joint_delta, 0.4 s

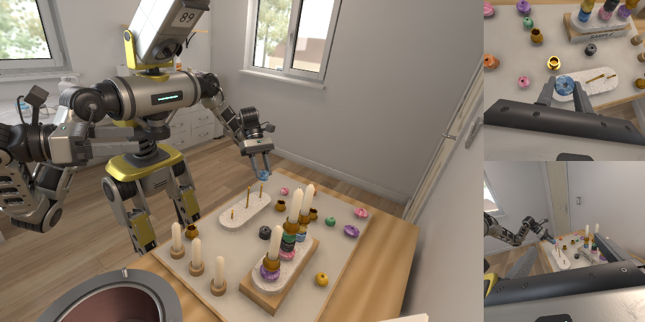R joints 8 34 43 130 -62 87 -34, 326 -250 1161, 43 90 -7, 90 -42 13, 110. L joints 16 34 -21 139 -147 94 22, 406 155 944, 58 -26 -77, -40 -91 0, 34. Torso joints 410. Base. Camera 777 -475 1372, -53 71 -47, 78 63 7

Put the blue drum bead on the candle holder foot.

L496488473481470478499466 B500500500
